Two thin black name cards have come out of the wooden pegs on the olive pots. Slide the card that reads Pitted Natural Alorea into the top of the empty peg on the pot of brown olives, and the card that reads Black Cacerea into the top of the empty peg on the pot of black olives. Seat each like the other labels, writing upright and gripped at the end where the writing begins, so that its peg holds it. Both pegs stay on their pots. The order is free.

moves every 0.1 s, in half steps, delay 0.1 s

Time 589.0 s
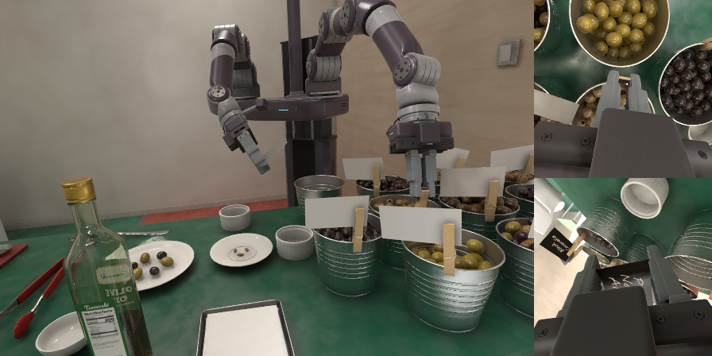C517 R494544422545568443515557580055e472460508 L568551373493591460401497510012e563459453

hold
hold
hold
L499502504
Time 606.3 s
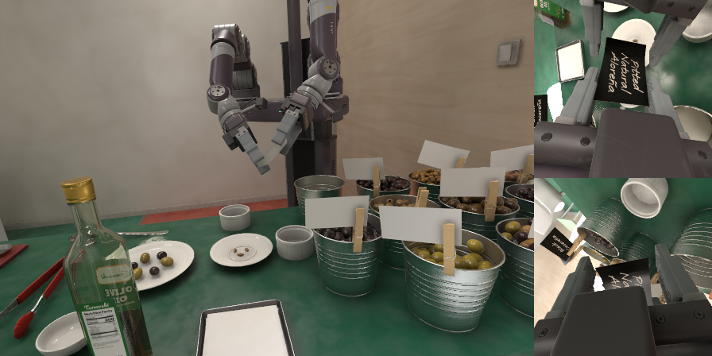C517 R493543423545568443515557581072e472460508 L506535426445574460516556581056e543429478

R475468534500498500500
R470470540500496500500
R461476551500494500500
R450480563500492500500 L501496498500494503500
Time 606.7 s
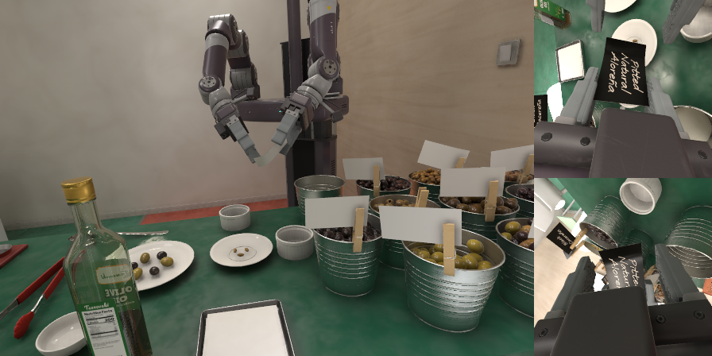C517 R487537430546568443514558580072e469452513 L506535426445573461516556581056e543429478

R440484575500490500500 L504494493502482510500
R434484581501488498500 L509492487504470517500
R433486582501488498500 L513488479506458524500
R433486582501488498500 L517486475509450529500
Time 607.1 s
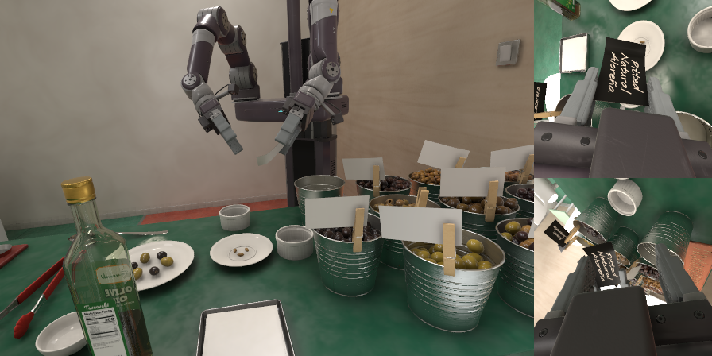C517 R475533445550568446508558581072e460444520 L507534424445569453498555584056e544430478

R433486582500486500500 L518486473509448532500
R436488582500486500500 L519486472508450534500
R436486582501488498500 L518486471507450535500
R436486579501488498500 L519486472505450537500
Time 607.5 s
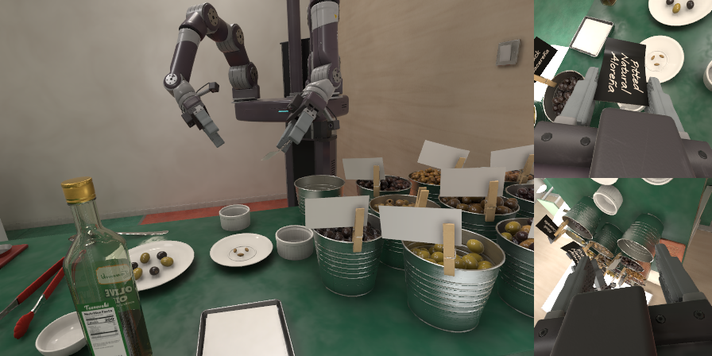C517 R460530462555567451501559581072e450439529 L511531417450560438454543578056e544432478

R437488578502488501500 L519486472502450537500
R447490563502490501500 L520486475502456534500
R467492540501494498500 L517488478502466528500
R480494523501496498500 L514490481502472525500
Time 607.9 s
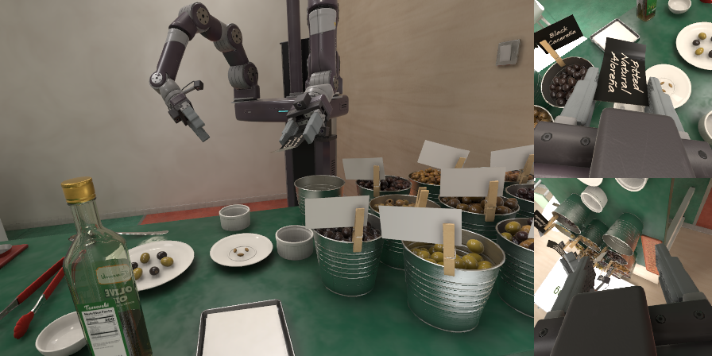C517 R448528477558568455495558581072e442436537 L515529411459550423422524557056e543434477

R487498518502496501500 L514492481500470527500
R494500513 L520490477499464534500
L524486473498458541500
L527486473497456543500
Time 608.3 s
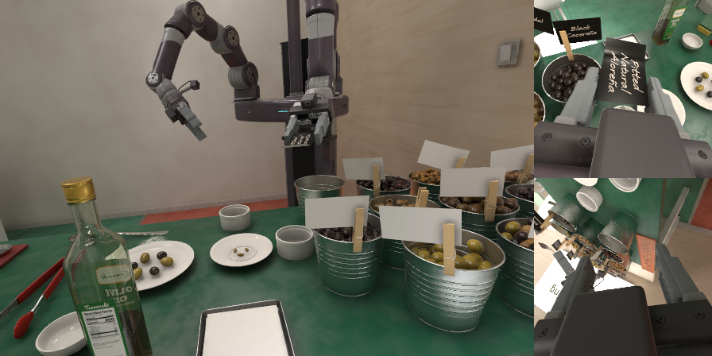C517 R446528479559568456494558581072e439434537 L519527406469541415407503536056e542437476

L527490473496458544500
L527492473494458546500
L529494473493458544500
L529494473490458545500
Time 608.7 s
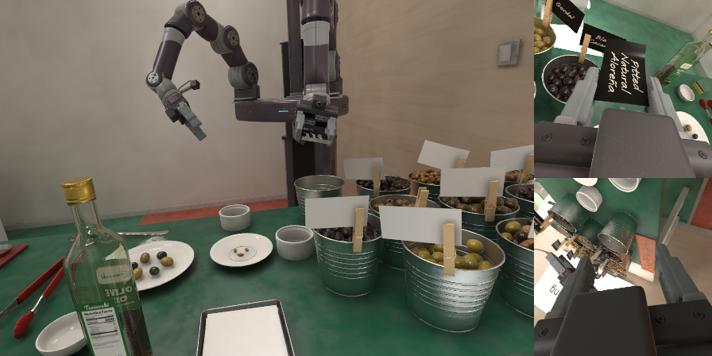C517 R446528479559568456494558581072e439434537 L525525400485531406404471506056e539441474

L530496475490460545500
L531498477489460546500
L531500477487460545500
L533502478484460545500
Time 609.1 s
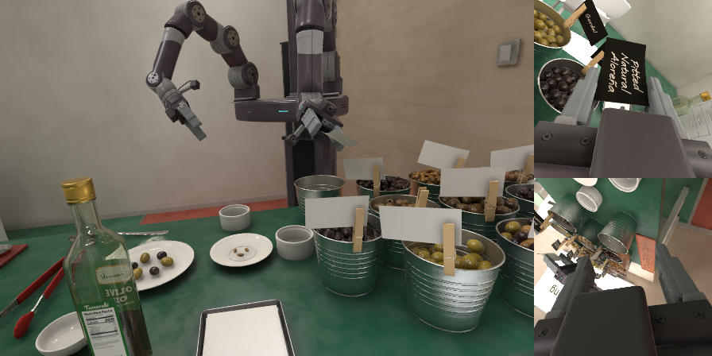C517 R446528479559568456494558581072e439434537 L531525394505521402422440483056e535446471

L534504479483460544500
L533506481481460542500
L534506482479460542500
L534506482479460542500
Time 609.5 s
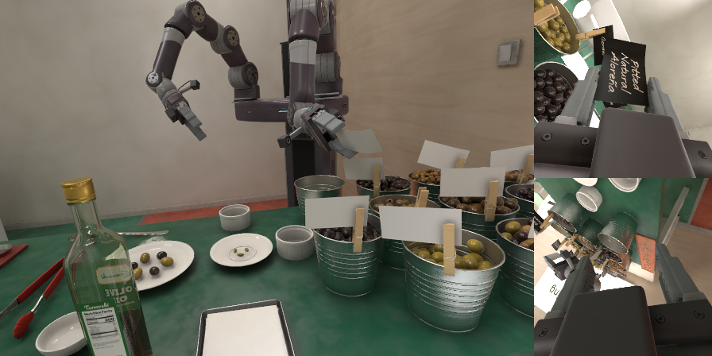C517 R446528479559568456494558581072e439434537 L539526389529514405453416473056e531453468

L536508481478460540500
L538510478475458537500
L540516476478460531500
L545524470487472518500
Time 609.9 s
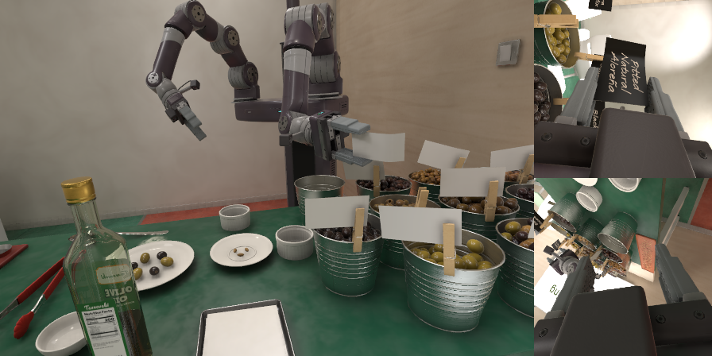C517 R446528479559568456494558581072e439434537 L547529384553510416487403481056e528461464

L545528467496484505500
L537526474500490500500
L527520481500494500500
L511508491
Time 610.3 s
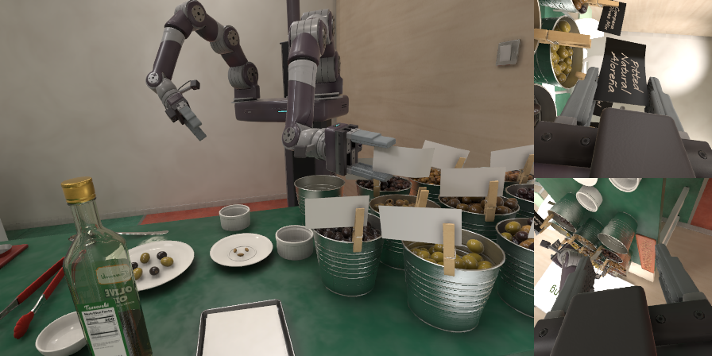C517 R446528479559568456494558581072e439434537 L555535378563510423495402483056e529471459

Re486494488
hold
hold
L500506503500500497500
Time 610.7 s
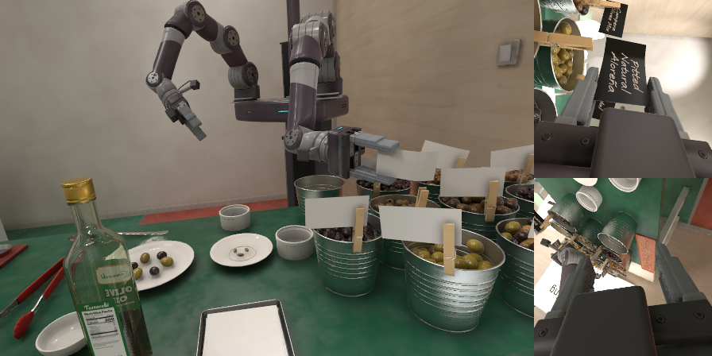C517 R446528479559568456494558581072e439434537 L556536377563509423494402483056e530472458

L500516506498500496500
L500520506
L500520506
L500518506
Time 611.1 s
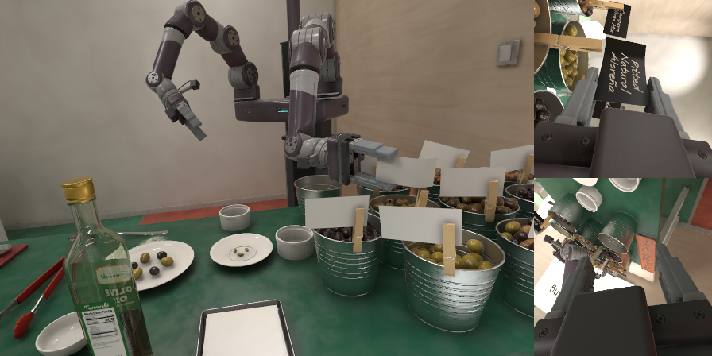C517 R446528479559568456494558581072e439434537 L556539377563508423493402484056e530476457

L499520507
L500520506
L500518506
L500510503
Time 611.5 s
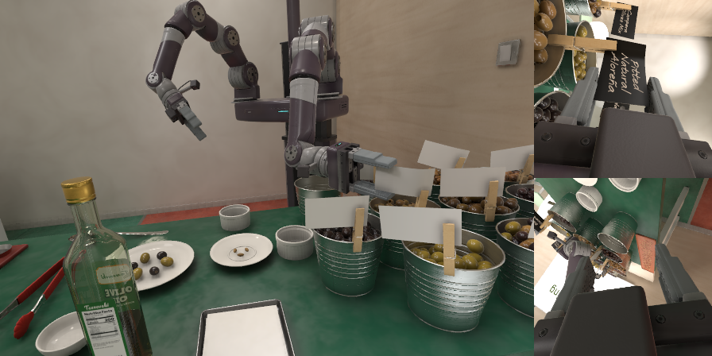C517 R446528479559568456494558581072e439434537 L556544378563508423493402484056e529480457

hold
L500498503
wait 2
L500502503
L500506503
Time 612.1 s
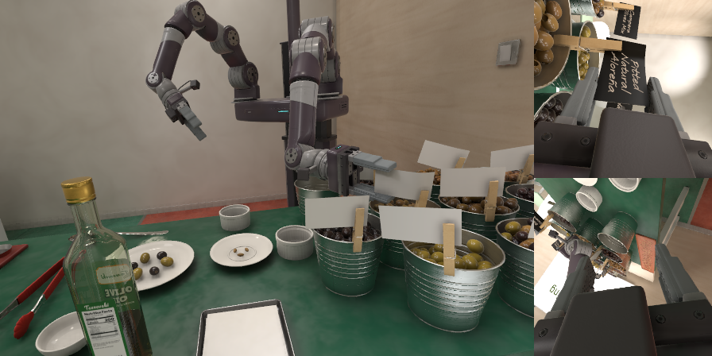C517 R446528479559568456494558581072e439434537 L556545378563508423493402484056e529481457

L500508503
L499508504
L500508506
L502506504
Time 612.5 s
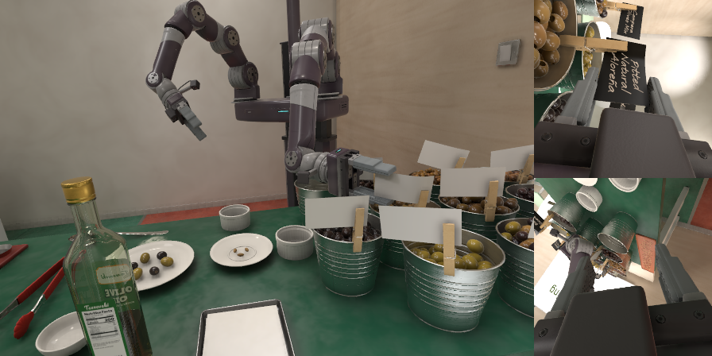C517 R446528479559568456494558581072e439434537 L556547378563508423493402484056e529483457

L500504503
L500500503
hold
hold
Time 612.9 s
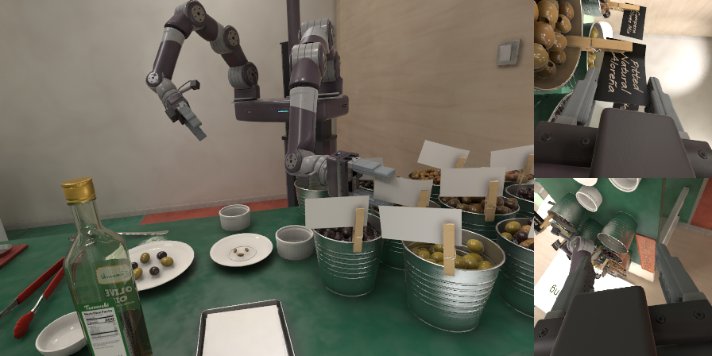C517 R446528479559568456494558581072e439434537 L556549379563508423493402484056e529485457

L500498503500500500511
hold
hold
hold
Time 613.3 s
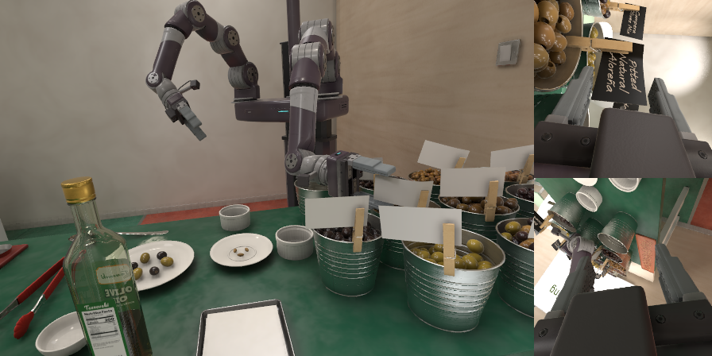C517 R446528479559568456494558581072e439434537 L556549379563508423493402484067e529485457

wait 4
L490496515
L479494530
L470492540
L469492542
L477490533
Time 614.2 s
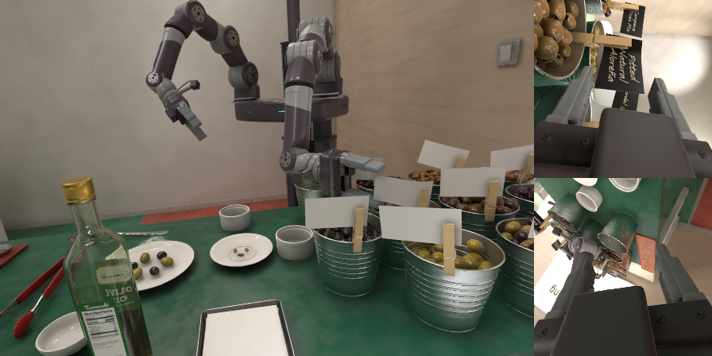C517 R446528479559568456494558581072e439434537 L552548384563508423493402484067e526482459

L484486521502498501500
L492472509511496509500
L497452497518496519460
L501434493524494524460
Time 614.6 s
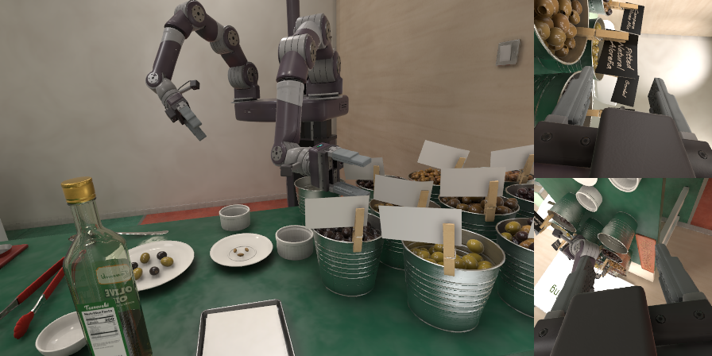C517 R446528479559568456494558581072e439434537 L548545389564512424496402481067e523477461

L502428491529492525460
L508446485526494522469
L513470482520494520500
L511488488512496511500
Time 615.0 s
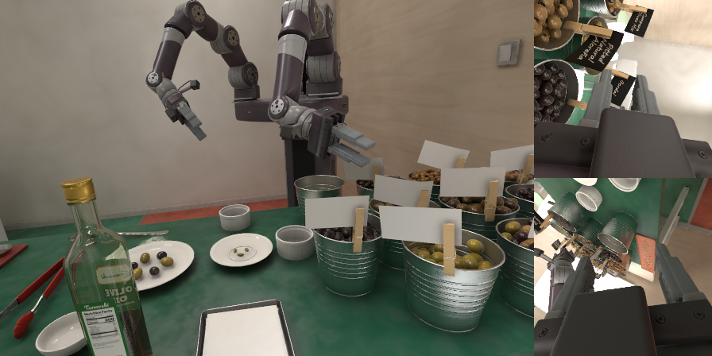C517 R446528480559568456494558581072e439434537 L548533386562537431513408463022e527456464

hold
hold
L500496503499500502500
hold
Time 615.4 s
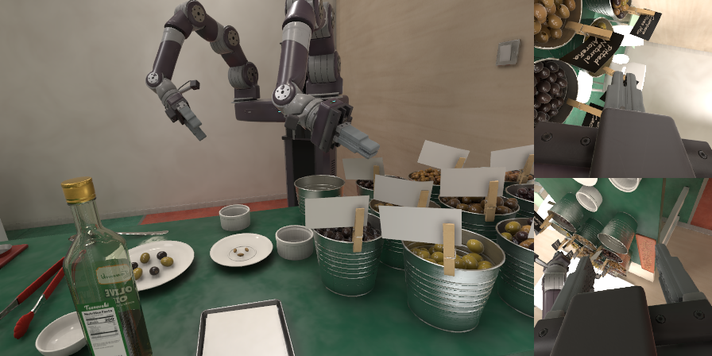C517 R446528479559568456494558581072e439434537 L549531384561543434518411459002e528453464

hold
hold
L509496492509498508500
L520494480518496516500
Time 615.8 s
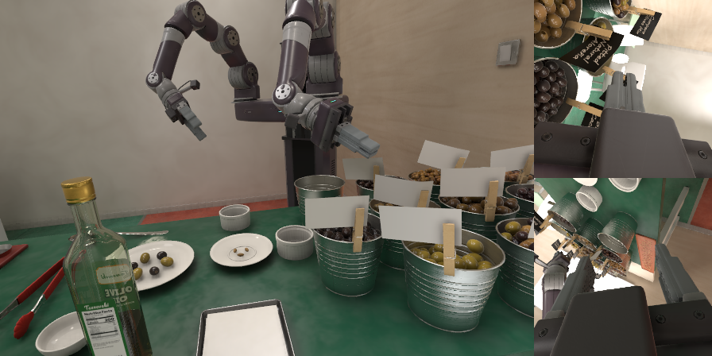C517 R446528479559568456494558581072e439434537 L550531384561544434519411458002e529452464

L535496467526494522500
L547502459530494526500
L554510454527494527500
L557516457523496523500
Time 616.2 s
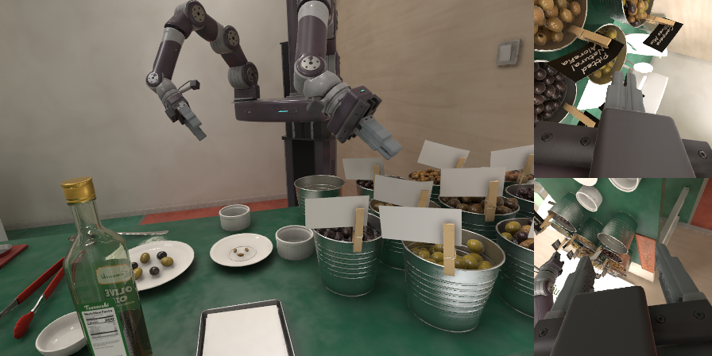C517 R446528480559568456494558581072e439434537 L558531376554566447536425444002e536449460

L552518466518496519500
L538518478514498515500
L521520492
L507522501503500503500
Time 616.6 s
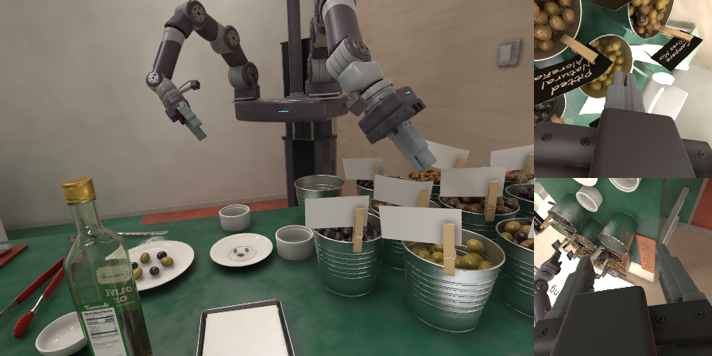C517 R446528479559568456494558581072e439434537 L568536369546578458546438436002e545453453

L500514506
hold
L500498503
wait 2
L500504503
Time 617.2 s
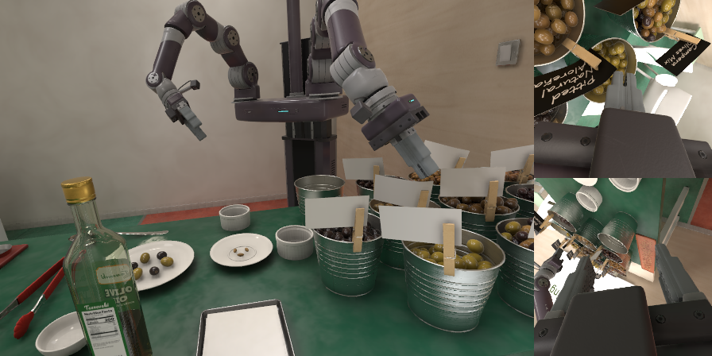C517 R446528479559568456493558581072e439434537 L568539369546579458546439436002e546456451

L502508501
L503510503
L502510504
L500508506
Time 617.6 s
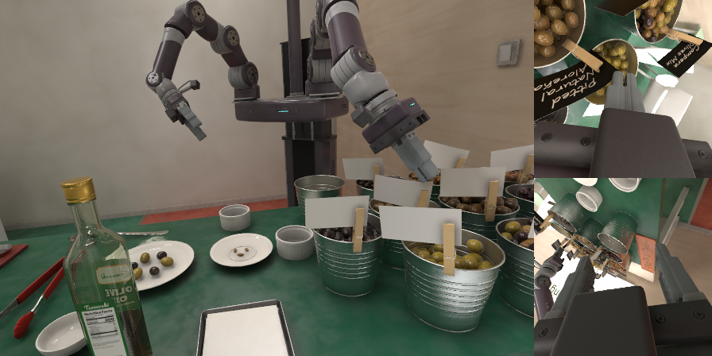C517 R446528479559568456494558581072e439434537 L568541369546579458546439436002e546457451

L500510506
L502510504
hold
hold
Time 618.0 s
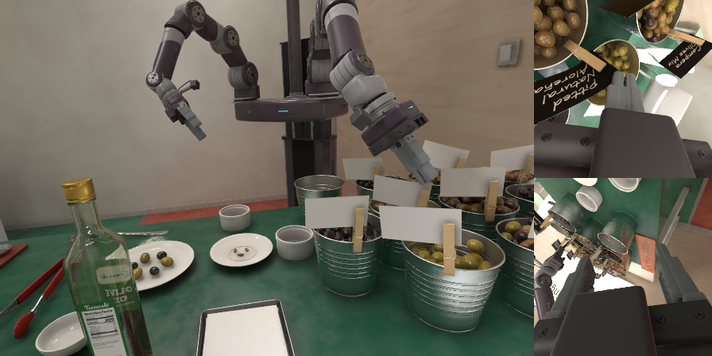C517 R446528480559568456494558581072e439434537 L568542369546578458546438436001e546458451

L503500503
L503462497
L501426490
L500434494
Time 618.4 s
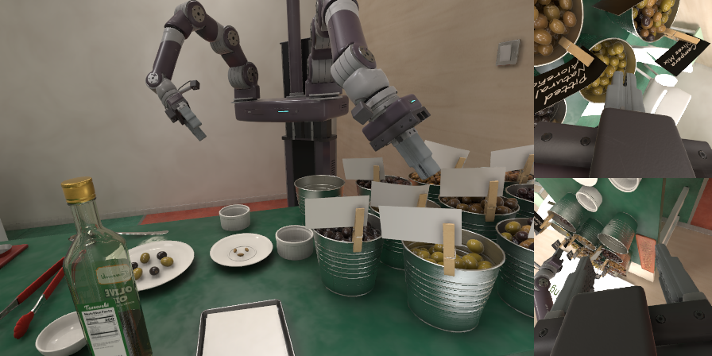C517 R446528479559568456494558581072e439434537 L569537368546578458546439436002e546456451

hold
L500494503
hold
hold
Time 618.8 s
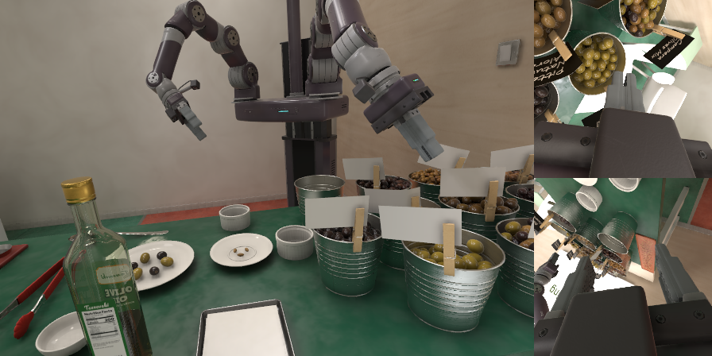C517 R446528479559568456494558581072e439434537 L569531368546578458546439436002e546452452

hold
hold
hold
hold
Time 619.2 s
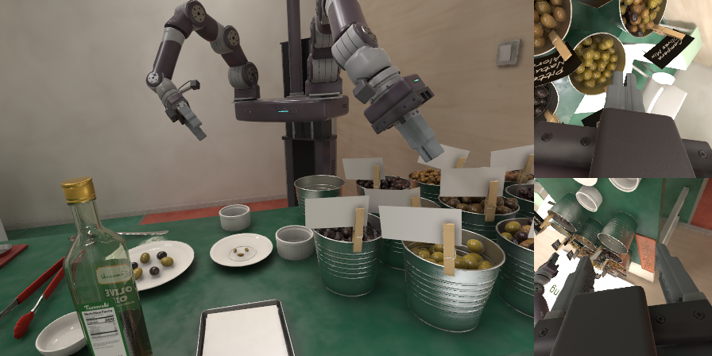C517 R446528479559568456494558581072e439434537 L569531367546578458546439436002e546452452

hold
hold
L502494501498508490517
L500490500496520480500
